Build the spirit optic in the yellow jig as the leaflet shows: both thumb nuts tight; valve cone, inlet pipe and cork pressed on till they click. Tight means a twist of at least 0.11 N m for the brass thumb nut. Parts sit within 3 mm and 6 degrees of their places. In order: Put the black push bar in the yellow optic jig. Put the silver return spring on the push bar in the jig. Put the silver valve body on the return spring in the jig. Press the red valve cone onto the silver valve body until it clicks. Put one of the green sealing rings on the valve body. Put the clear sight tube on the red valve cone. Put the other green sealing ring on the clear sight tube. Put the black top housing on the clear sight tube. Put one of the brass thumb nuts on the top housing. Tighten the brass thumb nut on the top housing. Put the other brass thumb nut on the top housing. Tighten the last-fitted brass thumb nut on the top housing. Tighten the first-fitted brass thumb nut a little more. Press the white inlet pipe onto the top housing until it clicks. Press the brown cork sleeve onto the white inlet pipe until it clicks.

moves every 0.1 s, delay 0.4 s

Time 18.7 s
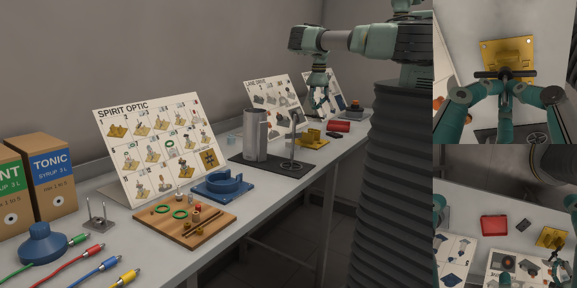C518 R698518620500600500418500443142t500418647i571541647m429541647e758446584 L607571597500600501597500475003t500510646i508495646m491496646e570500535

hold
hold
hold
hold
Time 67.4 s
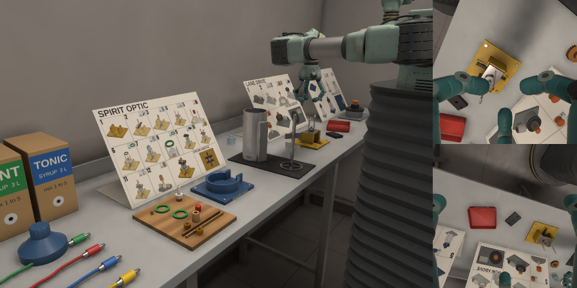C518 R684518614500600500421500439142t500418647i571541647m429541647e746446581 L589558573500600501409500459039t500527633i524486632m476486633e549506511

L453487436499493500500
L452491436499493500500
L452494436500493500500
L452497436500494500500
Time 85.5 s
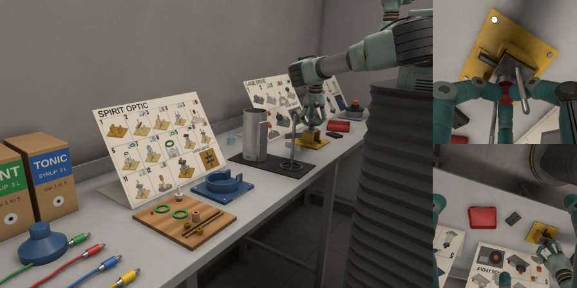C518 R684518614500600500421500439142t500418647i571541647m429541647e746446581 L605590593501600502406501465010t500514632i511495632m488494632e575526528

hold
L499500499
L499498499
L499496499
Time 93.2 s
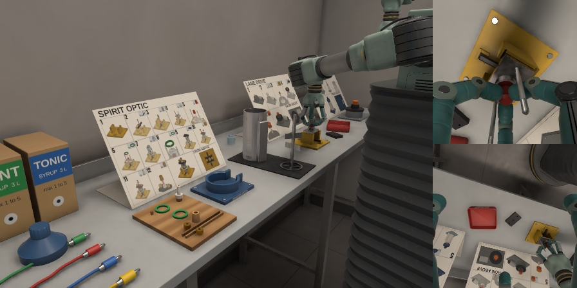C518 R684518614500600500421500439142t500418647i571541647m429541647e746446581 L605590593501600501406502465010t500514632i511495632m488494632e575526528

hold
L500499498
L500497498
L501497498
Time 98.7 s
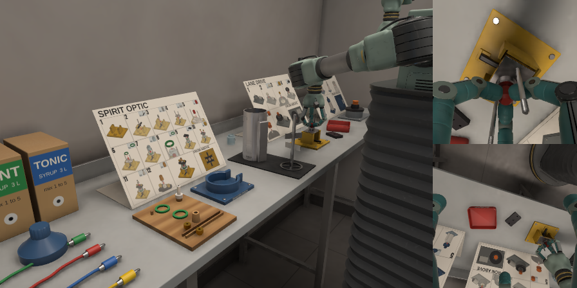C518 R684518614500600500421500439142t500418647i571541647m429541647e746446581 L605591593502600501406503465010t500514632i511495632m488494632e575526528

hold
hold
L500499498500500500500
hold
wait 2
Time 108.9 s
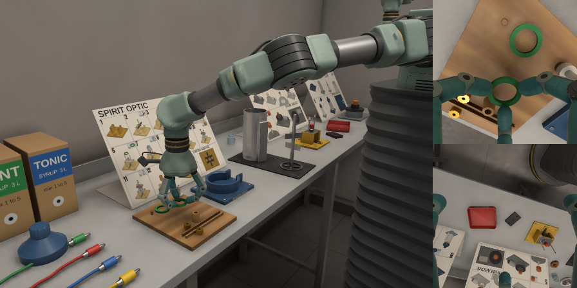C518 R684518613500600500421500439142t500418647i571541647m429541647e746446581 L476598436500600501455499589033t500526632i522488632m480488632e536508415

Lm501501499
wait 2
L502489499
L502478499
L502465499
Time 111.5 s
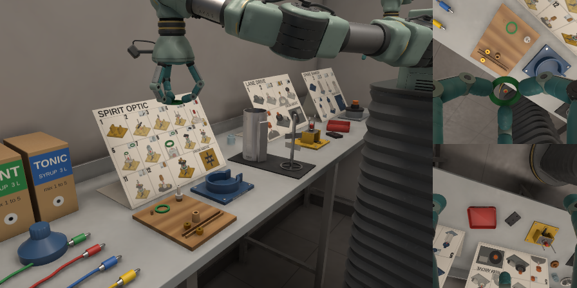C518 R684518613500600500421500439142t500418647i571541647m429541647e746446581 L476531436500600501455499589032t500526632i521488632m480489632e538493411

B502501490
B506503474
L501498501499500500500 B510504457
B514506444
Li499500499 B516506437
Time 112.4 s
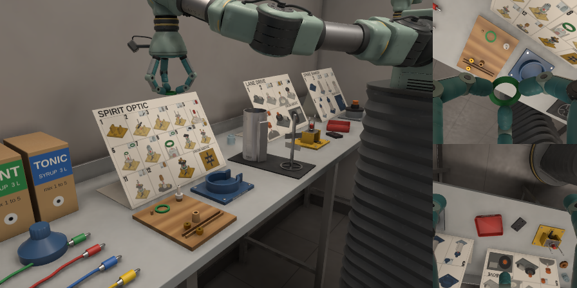C518 R701518612500600500412500453142t500418647i571541647m429541647e756446570 L466530472500600500471500596032t500526632i521488632m480489632e524493437

B504502484
hold
hold
hold
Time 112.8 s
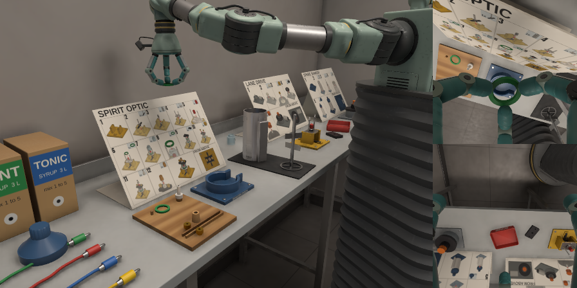C518 R715518610500600500406500465142t500418647i571541647m429541647e765446559 L463530503500600500484501599032t500526632i521488632m480489632e515493461

hold
hold
hold
hold
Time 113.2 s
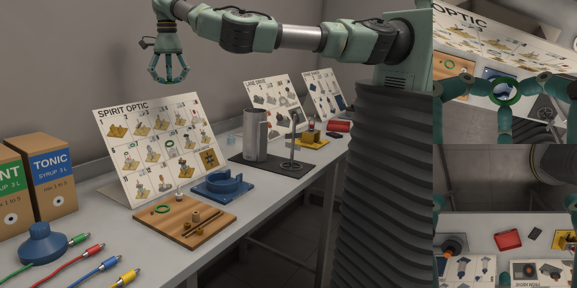C518 R716518608500600500406500467142t500418647i571541647m429541647e765446558 L463530505500600500485500599032t500526632i521488632m480489632e514493462

hold
L510500504
L521503511500501500500
L537506521500503500500
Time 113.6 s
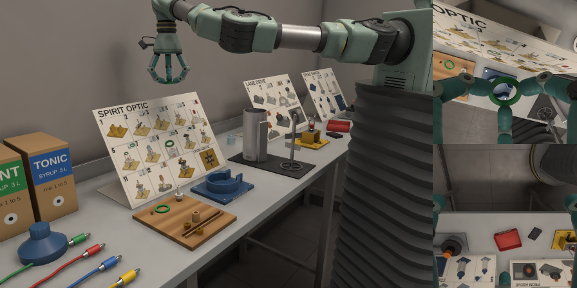C518 R716518609500600500406500467142t500418647i571541647m429541647e765446558 L463530506500600500486500599033t500526632i521488633m480489632e514493463

L549509529500504500500
L559511535500504500500
L565512538501504500500
L567513538501504499500
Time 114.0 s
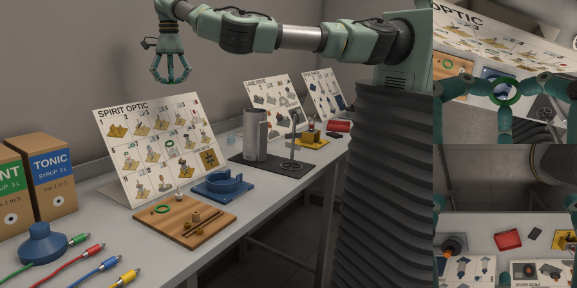C518 R716518608500600500406500467142t500418647i571541647m429541647e765446558 L467531508500600500486500599032t500526632i521488633m480489632e515494460

L568514539501504499500
L567514540500504499500
L567514540500504499500
L567513540501504499500i499501499
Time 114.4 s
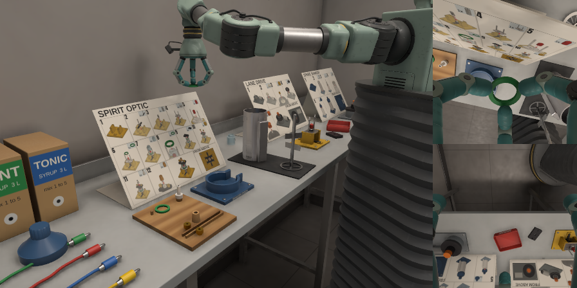C518 R716518609500600500406500467142t500418647i571541647m429541647e765446558 L489536522499600500492500600032t500526632i521488633m480489632e515496459

L567514540501504499500e497500539
L567513540501504499500e498500545
L567514539500505499500
L567514539500505499500
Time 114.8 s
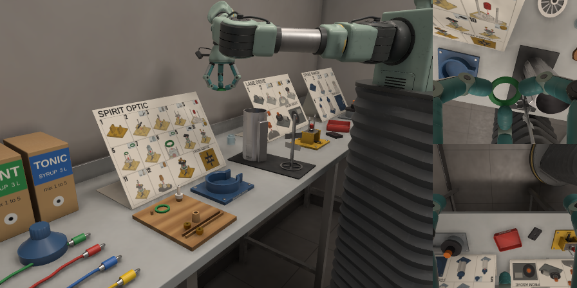C518 R716518609500600500406500467142t500418647i571541647m429541647e765446558 L510541534499600499496501600032t500526632i521488633m480489632e514497467

L567514539500504499500
L566513539501504500500
L566513539501504500500
L566514539501504500500
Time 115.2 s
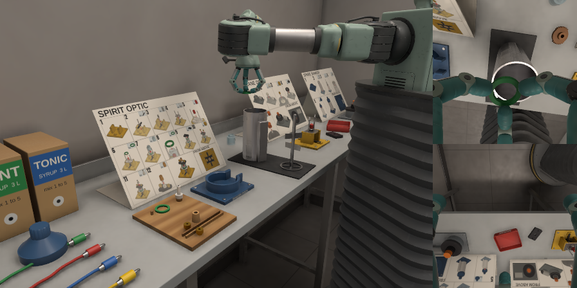C518 R716518609500600500406500467142t500418647i571541647m429541647e765446558 L533546548500600500502500600032t500526632i521488632m480489632e514497484

L566514539500504499500
L566514539500504499500
L566514539500505499500
L566514538501505500500
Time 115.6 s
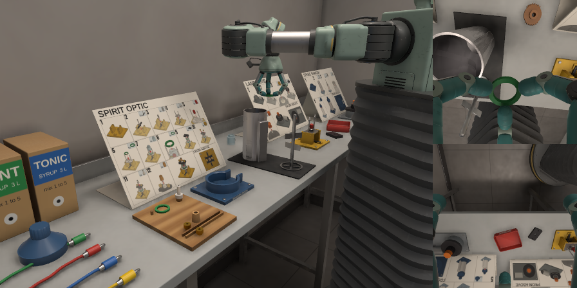C518 R716518609500600500406500467142t500418647i571541647m429541647e765446558 L556552563499600500507500600032t500526632i521488632m480489632e519500508

L565515538501505500500
L560517535501504500500
L553522531
L539528523501502500500
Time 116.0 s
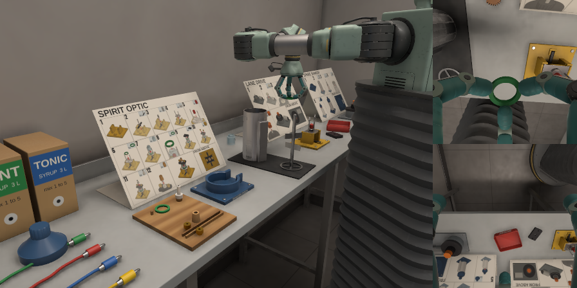C518 R717518609500600500406500467142t500418647i571541647m429541647e765446558 L580557577500600499512501599032t500526632i521488632m480489632e532504531

L526533515501502499500
L513533507
L505529502
L501518499
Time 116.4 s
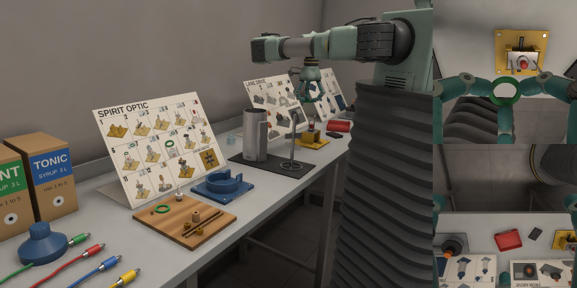C518 R717518609500600500406500467142t500418647i571541647m429541647e765446558 L601564589500600499517501599032t500526632i521488632m480489632e547509547

hold
hold
hold
hold
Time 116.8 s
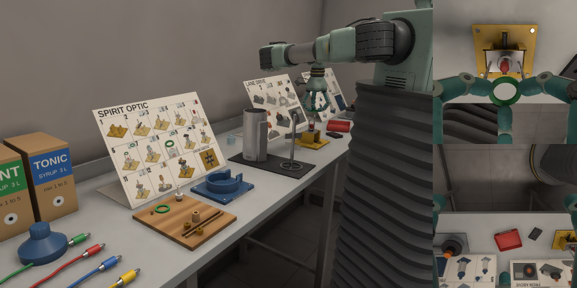C518 R717518609500600500406500467142t500418647i571541647m429541647e765446558 L606575593500600500518500598032t500526632i521488632m480489632e551516548

hold
L498499498
L497499498
L497499498
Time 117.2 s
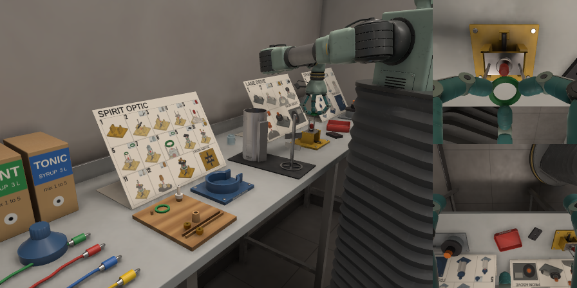C518 R717518609500600500406500467142t500418647i571541647m429541647e765446558 L606577593500600500518500598032t500526632i521488632m480489632e551516548

hold
hold
hold
L499502499500500501500
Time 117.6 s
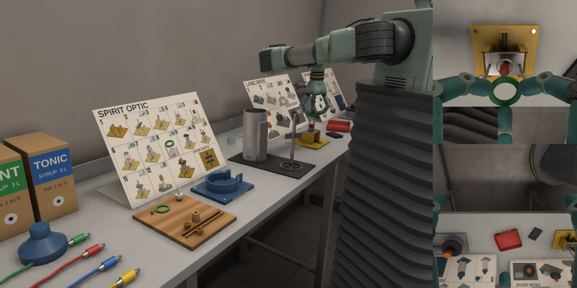C518 R717518609500600500406500467142t500418647i571541647m429541647e765446558 L606577592500600500518500598032t500526632i521488632m480489632e551516548

L499507500
L499515500
L499522500
L499526499
L499527499
L499524498
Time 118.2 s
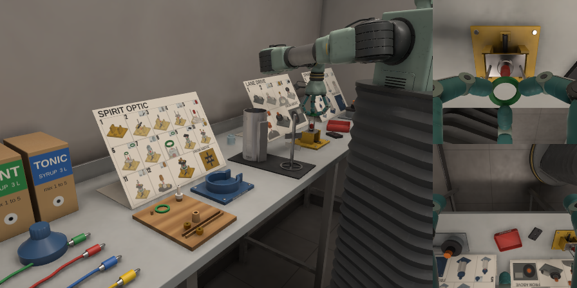C518 R717518609500600500406500467142t500418647i571541647m429541647e765446558 L605578593499600500518500598032t500526632i521488632m480489632e551518548

L499520498
L500515498i499500500e504514498
L500511499
L500508499
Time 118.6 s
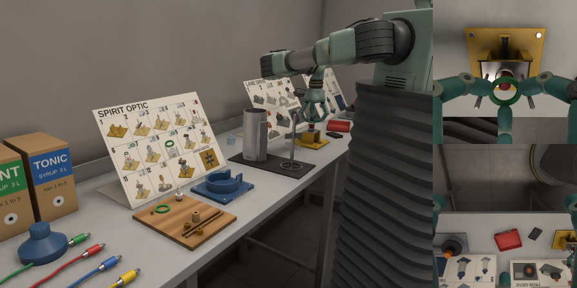C518 R717518609500600500406500467142t500418647i571541647m429541647e765446558 L605588593499600500518500598032t500526632i521488632m480489632e552523547

L499507499
L499505498
L499502498
hold
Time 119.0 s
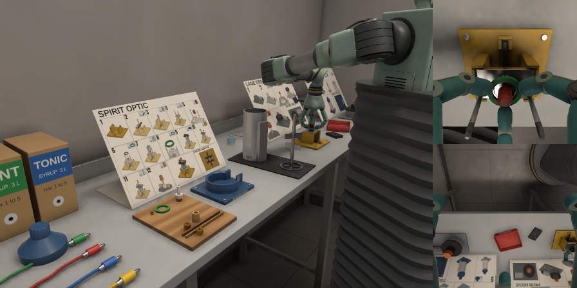C518 R717518609500600500406500467142t500418647i571541647m429541647e765446558 L605594593500600500518500598033t500526632i521488633m480488632e553527546

hold
Li499500500m501501500
Lt500499500i499500500m501500500
Lt500502500i501499500m499499500
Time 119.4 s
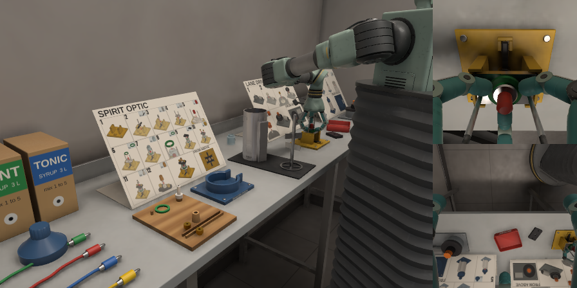C518 R717518609500600500406500467142t500418647i571541647m429541647e765446558 L605595593499600500518500598033t500526632i522488633m480488632e553528546

Lt500503500i503498500m497498500
Lt500505500i504498500m496498500
Lt500504500i505497500m494497500
hold
hold
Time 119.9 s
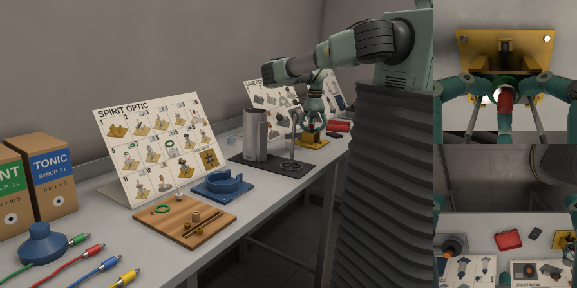C518 R717518609500600500406500467142t500418647i571541647m429541647e765446558 L605595593499600500518500598035t500527633i522487633m479488633e553528546

L500493499
L500484499
L499473499
L499464499
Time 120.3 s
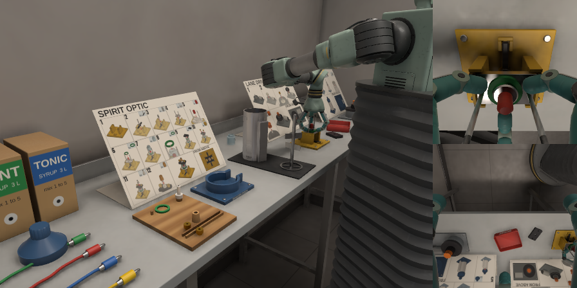C518 R717518609500600500406500467142t500418647i571541647m429541647e765446558 L605595593499600500518500598045t500531633i527485633m474485633e553528546

L499459498
L499456498
L496456497
L490457496
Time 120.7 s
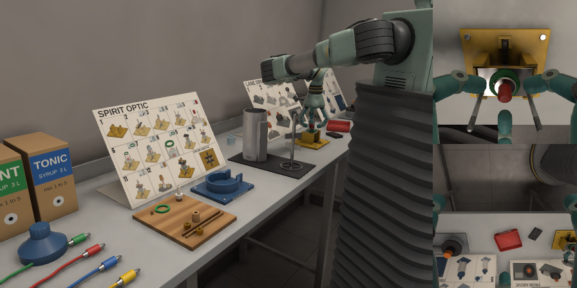C518 R717518609500600500406500467142t500418647i571541647m429541647e765446558 L605586593499600500518500598046t500531633i527484633m473485633e552524547

L478465493
L463478490
L449492487
L438503485500499500500e464503463
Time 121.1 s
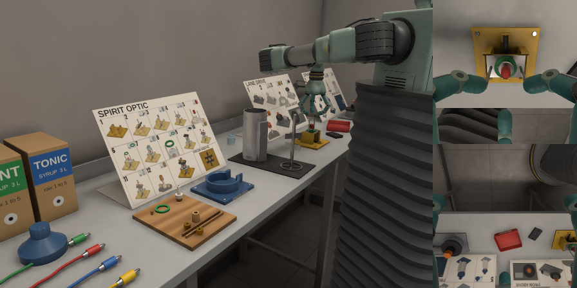C518 R717518609500600500406500467142t500418647i571541647m429541647e765446558 L604573592499600500518500598046t500531633i527484633m473485633e549514548

L431510484e464505459
L428513484e466505457
L428513485500499500500
L428514487
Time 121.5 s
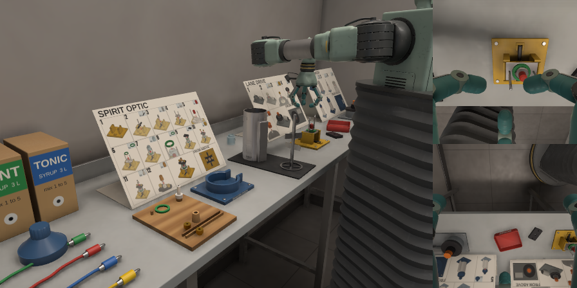C518 R717518609500600500406500467142t500418647i571541647m429541647e765446558 L585569588500600500517500598046t500531633i527484633m473485633e539510539

L428513490
L427513492
L427513497500499501500
L428513504
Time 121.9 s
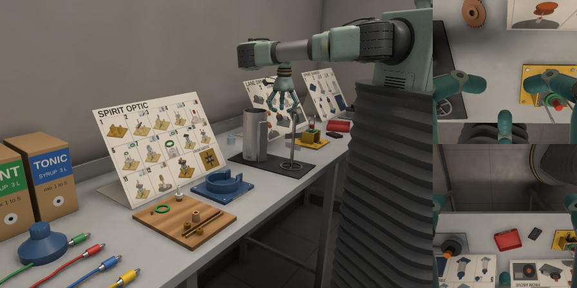C518 R717518609500600500406500467142t500418647i571541647m429541647e765446558 L563573584500600500517500599046t500531633i527484633m473485633e527511523

R500499499 L432514512
L437516520500499500500
L448522522
L462530520
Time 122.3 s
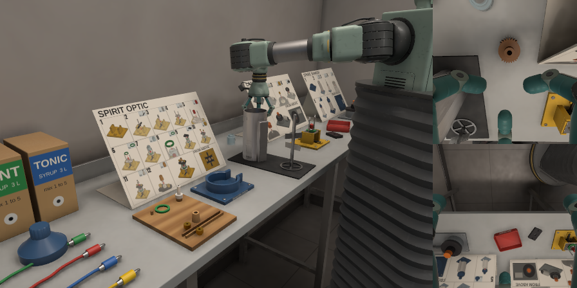C518 R716518609500600500406500467142t500418647i571541647m429541647e765446558 L537578584500600500516500599046t500531633i527484633m473485633e523511515

L476534513
L488533507
L496525502
L500513500501500501500
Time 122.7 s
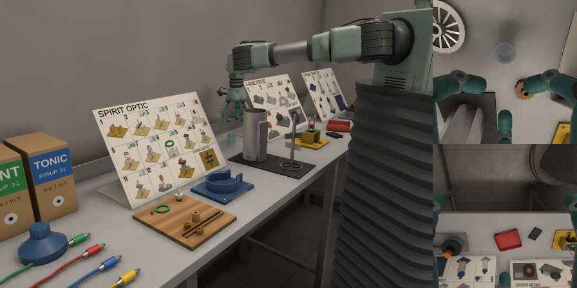C518 R716518609500600500406500467142t500418647i571541647m429541647e765446558 L517586591501600499515501599046t500531633i527484633m473485633e527514522

hold
hold
hold
hold
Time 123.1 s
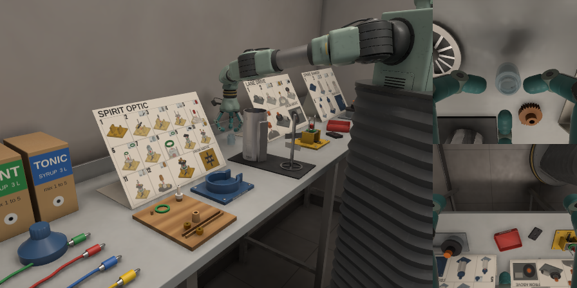C518 R716518609500600500406500467142t500418647i571541647m429541647e765446558 L514596593500600499515501599046t500531633i527484633m473485633e531520526

hold
L502499499
hold
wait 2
L504504498
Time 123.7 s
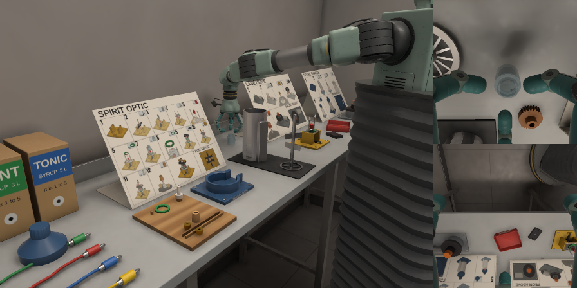C518 R716518609500600500406500467142t500418647i571541647m429541647e765446558 L514596593500600500515500599046t500531633i527484633m473485633e531520526

L506510498
L506516498
L503519499
L501519498
L500518498
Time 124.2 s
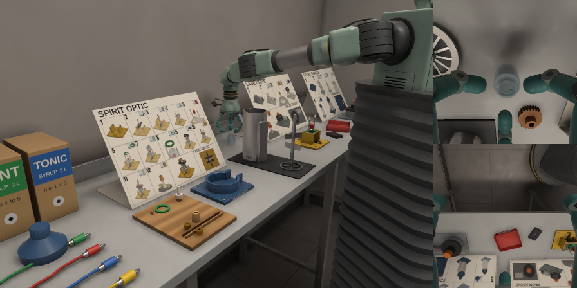C518 R716518609500600500406500467142t500418647i571541647m429541647e765446558 L515597593500600500515500599046t500531633i527484633m473485633e531521526

L500511498
hold
hold
hold
